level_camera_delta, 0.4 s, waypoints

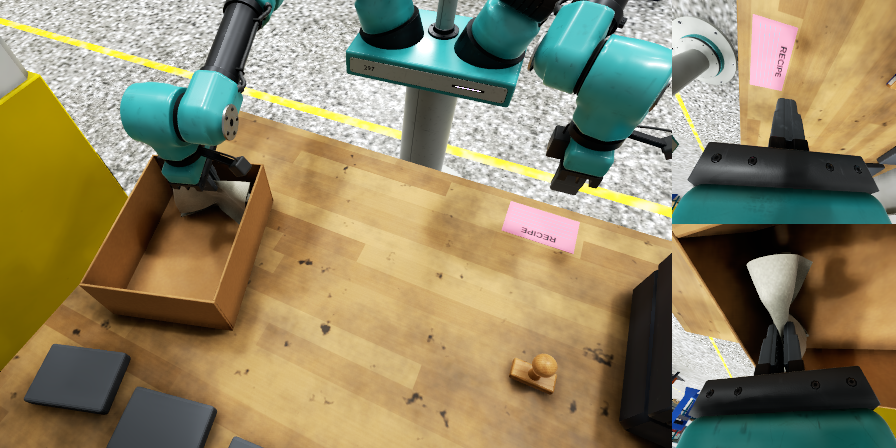R -269 575 510, 3 98 18, -15 18 -97, 5. L 329 518 429, 0 100 0, -39 0 -92, 0. Camera 671, -4 82 58, 100 5 0

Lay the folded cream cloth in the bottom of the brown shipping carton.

R487528416460500507499 L500500500500500500501
